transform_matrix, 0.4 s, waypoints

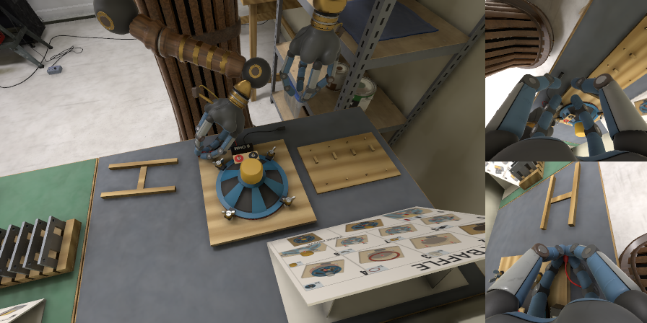R 399 -146 37, 20 -76 -62, -29 56 -78, 8, tips 0 -10 178, 8 0 178, 1 18 178, -18 -2 177. L 399 190 148, 6 -16 -99, 40 91 -12, 35, tips 0 28 179, 27 0 179, 0 -27 179, -27 0 179. Base. Camera 860 -173 621, -53 18 -83, 39 92 -4
right matrix: -0.935 -0.293 0.201 0.399 -0.338 0.559 -0.757 -0.146 0.110 -0.775 -0.622 0.037; gripper: 0.008; thumb: 0.000 -0.010 0.178; index: 0.008 0.000 0.178; middle: 0.001 0.018 0.178; ring: -0.018 -0.002 0.177
left matrix: -0.913 0.403 0.057 0.399 0.391 0.907 -0.157 0.190 -0.115 -0.121 -0.986 0.148; gripper: 0.035; thumb: 0.000 0.028 0.179; index: 0.027 0.000 0.179; middle: 0.000 -0.027 0.179; ring: -0.027 0.000 0.179
base: 0.000 0.000 0.000

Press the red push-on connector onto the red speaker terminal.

right matrix: -0.932 -0.298 0.208 0.402 -0.355 0.630 -0.691 -0.138 0.075 -0.717 -0.693 0.059; gripper: 0.000; thumb: 0.000 -0.001 0.173; index: -0.005 0.000 0.170; middle: -0.001 0.005 0.171; ring: -0.004 0.000 0.170
left thumb: 0.000 0.027 0.179; index: 0.028 -0.001 0.179
